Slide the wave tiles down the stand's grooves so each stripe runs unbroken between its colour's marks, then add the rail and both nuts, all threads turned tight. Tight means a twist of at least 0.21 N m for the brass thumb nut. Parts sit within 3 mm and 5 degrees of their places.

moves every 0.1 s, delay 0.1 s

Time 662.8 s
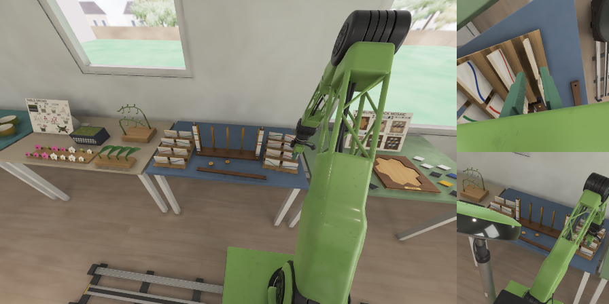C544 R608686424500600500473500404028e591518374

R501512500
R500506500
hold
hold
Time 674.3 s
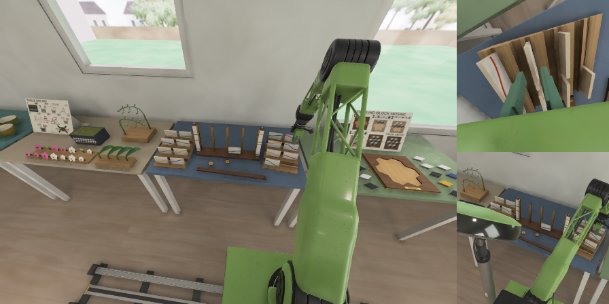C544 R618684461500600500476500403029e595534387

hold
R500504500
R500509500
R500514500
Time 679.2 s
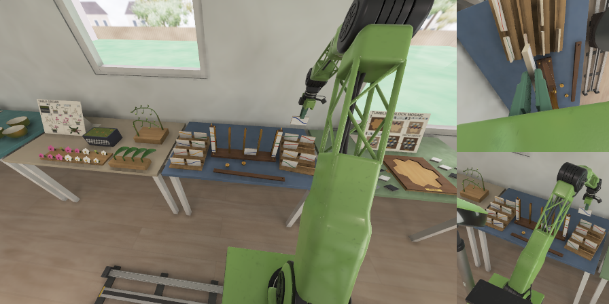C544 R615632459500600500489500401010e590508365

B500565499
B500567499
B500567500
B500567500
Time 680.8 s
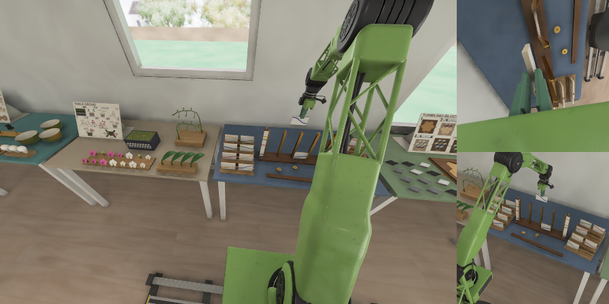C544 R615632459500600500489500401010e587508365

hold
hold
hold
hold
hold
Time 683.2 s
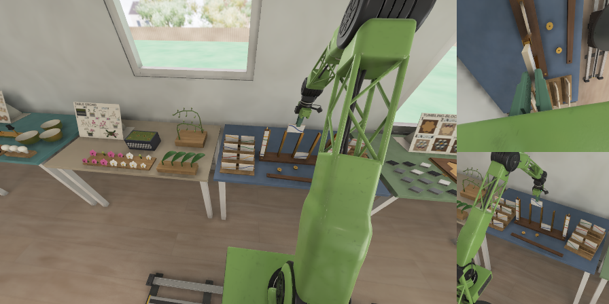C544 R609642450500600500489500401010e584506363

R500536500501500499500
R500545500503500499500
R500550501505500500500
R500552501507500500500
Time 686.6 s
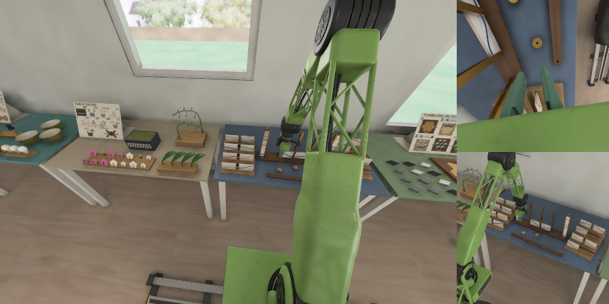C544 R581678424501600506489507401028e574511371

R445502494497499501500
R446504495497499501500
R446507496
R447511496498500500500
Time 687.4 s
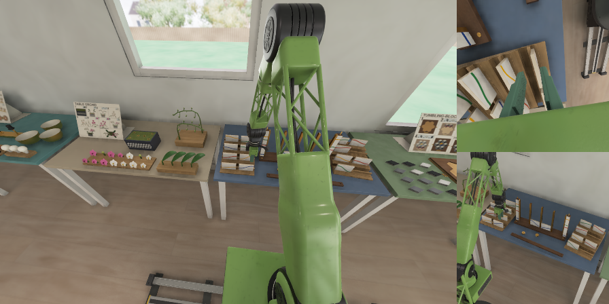C544 R537688420501600500490500401028e542516377

R491518500
R499509500
hold
hold
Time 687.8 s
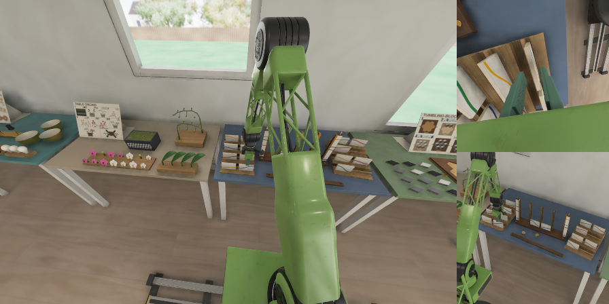C544 R533695420500600500489500401028e537522382

hold
hold
R499505500
R499510500
R499513500
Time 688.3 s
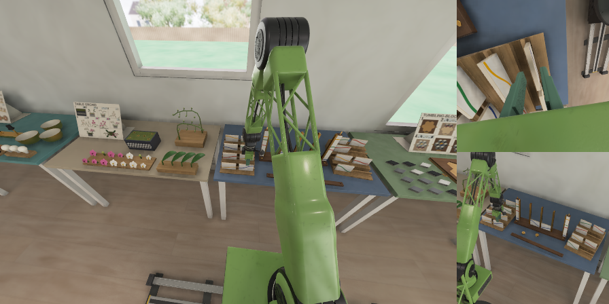C544 R533695420500600500489500401028e537523383

R500513500
R500511500
R500507500
R500502500
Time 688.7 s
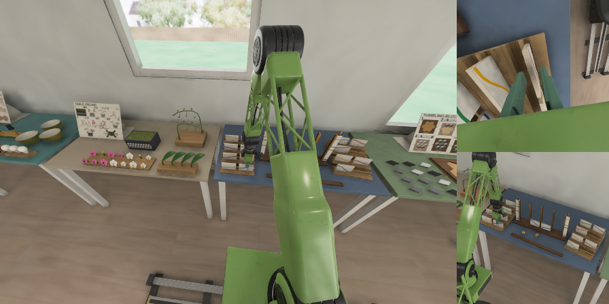C544 R532701420500600500489500401028e536527386

hold
R500501500500500500479
hold
hold
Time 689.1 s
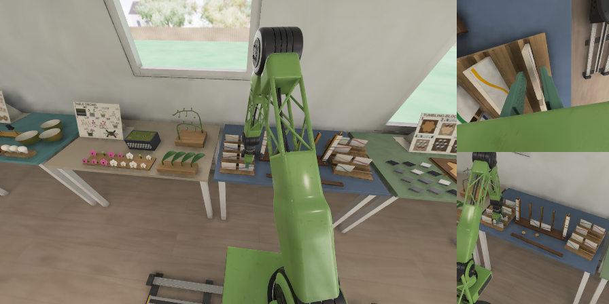C544 R532701420500600500489500401025e536527387

hold
hold
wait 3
R500493500
R500484500
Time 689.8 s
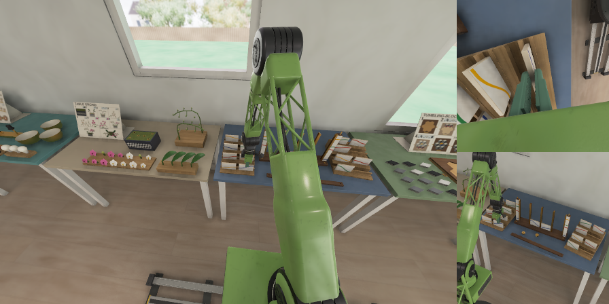C544 R532702420500600500490500401010e536527387

R501474500
R502466501
R508456504
R514450506
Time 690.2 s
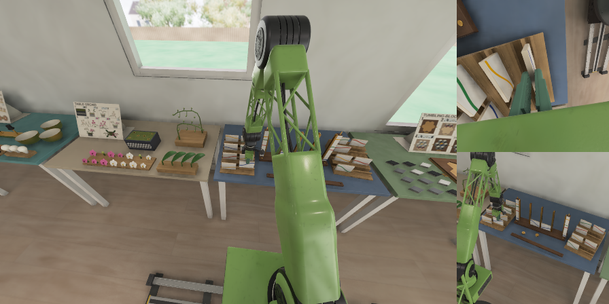C544 R533691420500600500489500401010e538519380

R520449509
R524451511
R527453513
R528454514
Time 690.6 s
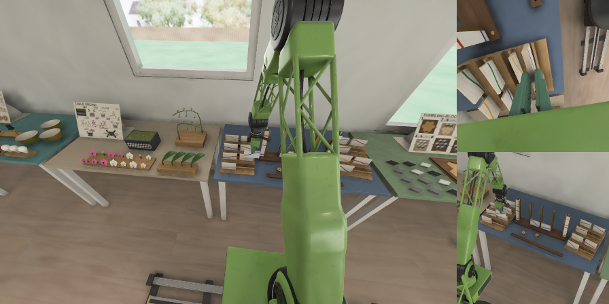C544 R541670424500600500490500401010e545506367

R529454515
R531455515
R532457516
R533459518
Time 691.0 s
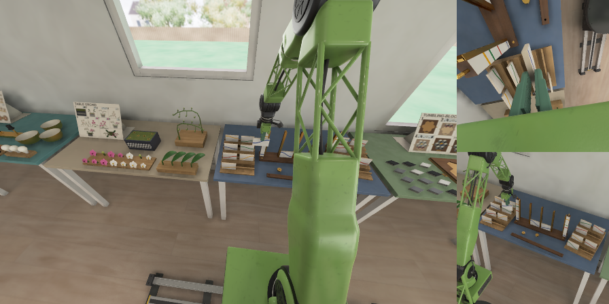C544 R553650430500600500489500401010e553497357

R535462520
R538466523
R538474527
R536484531
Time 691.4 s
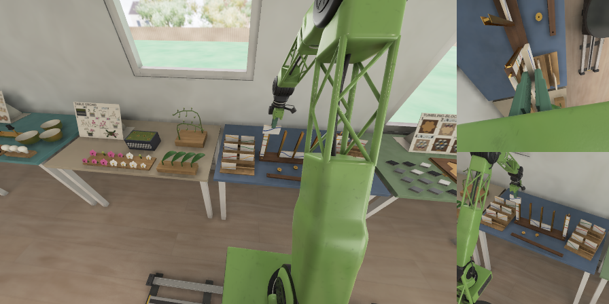C544 R569633439500600500490500401010e561494352

R529502530
R520517525
R511522516
R504518507
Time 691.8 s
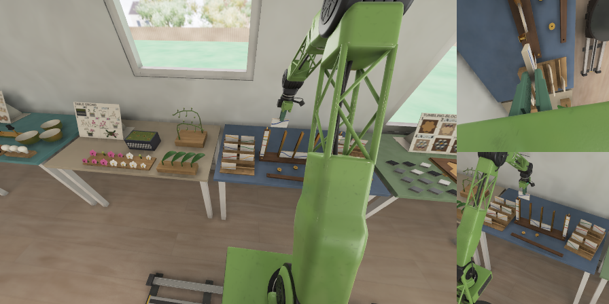C544 R581632451500600499489499401010e568500359

R500510501
hold
hold
hold
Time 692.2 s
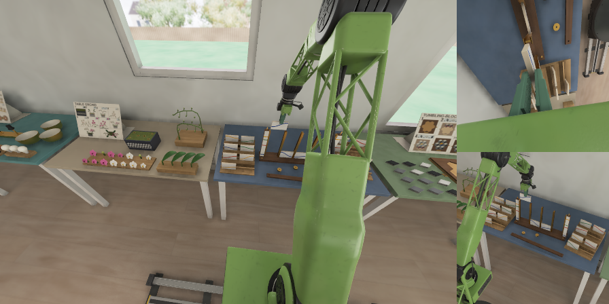C544 R582638453500600500489500401010e569503363

hold
hold
R500503499
R500506498
R500509498
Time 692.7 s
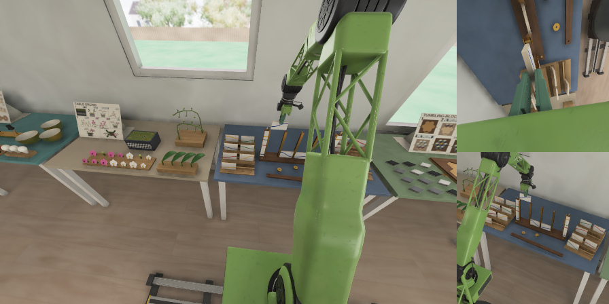C544 R582638453500600500489500401010e569503363

R499510499
R499515500
R500523500501501500500
R500535500
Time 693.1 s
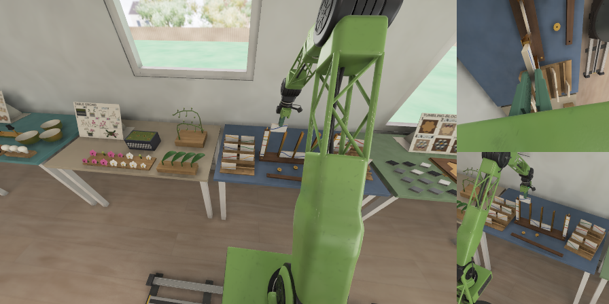C544 R582643452500600500489500401010e569505365

R500545500502500500500
R500552501504500500500
R501552501507500499500
R500552501506500499504
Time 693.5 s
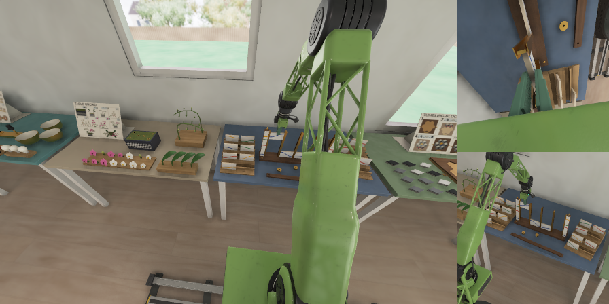C544 R582661453500600504489504401010e571513373

R500553500
R500553500
R500550500
R500540500
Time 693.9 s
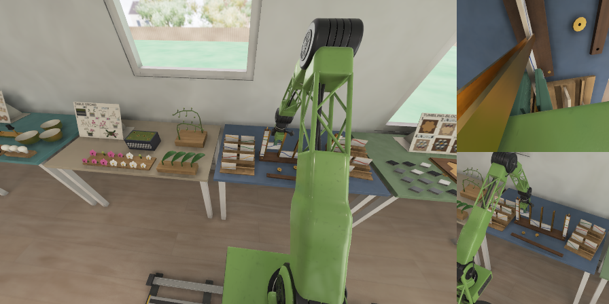C544 R582684453501600508489508401011e572524384

R500530499
R500518499500501500490
R500511499500501500517
R500505500
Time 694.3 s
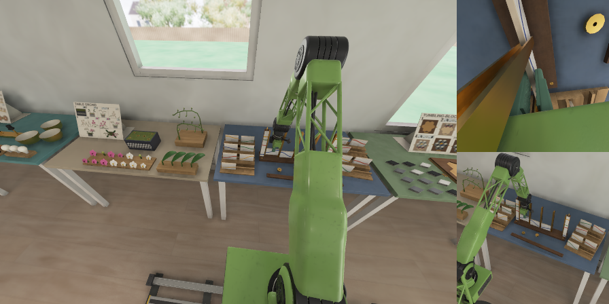C544 R582697453501600508490508401011e573533391

R500502500
hold
hold
hold
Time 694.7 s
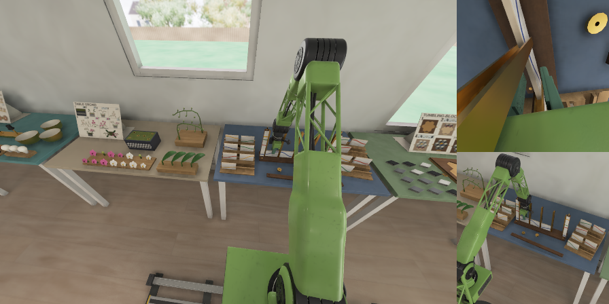C544 R582699453501600508489509401028e573534392

hold
R500494500
R500487498
R499479494
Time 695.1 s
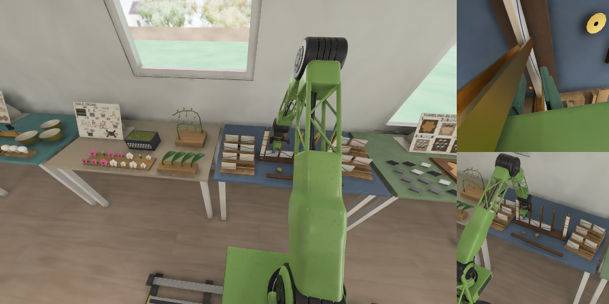C544 R582697452501600509489509401028e573534391

R499474488
R497470476
R494470465
R484473463
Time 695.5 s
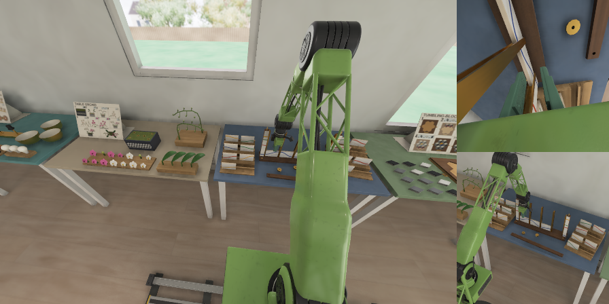C544 R581686445501600509489509401028e572524384

R473478467
R461482479
R454485491498500500500
R450489502
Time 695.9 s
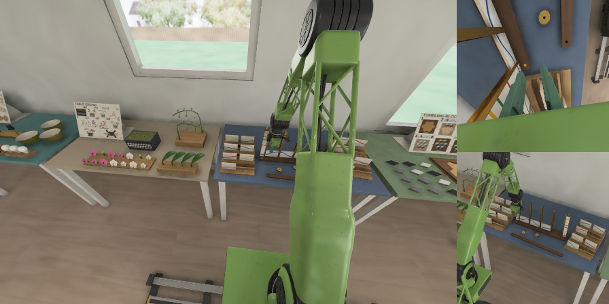C544 R568676433501600509489509401028e565512374

R450491511498500501500
R451493516497500501500
R452495519
R452495521498499500500
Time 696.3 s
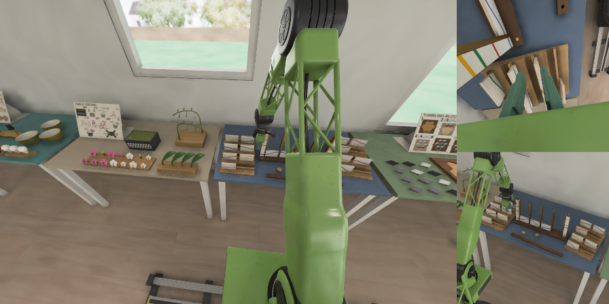C544 R547673438501600505489505401028e550511373

R453496523498500501500
R454499526498500501500
R456501526498500501500
R456505526498500500500
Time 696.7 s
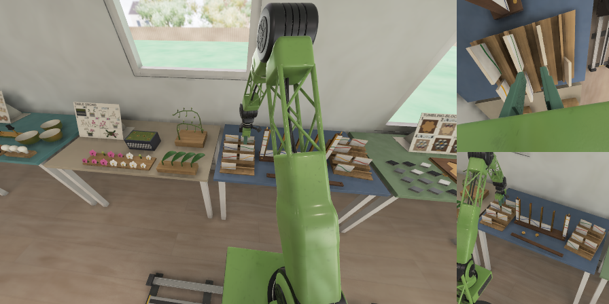C544 R526671448500600502489502401028e537515376

R458512526
R463520524
R471525519500500501500
R483523511
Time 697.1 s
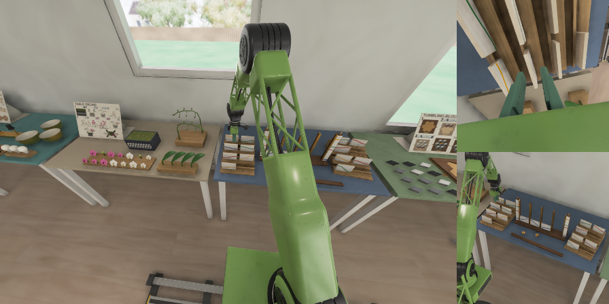C544 R509677458501600500489500401028e526525383

R493517505
R499508500
hold
hold
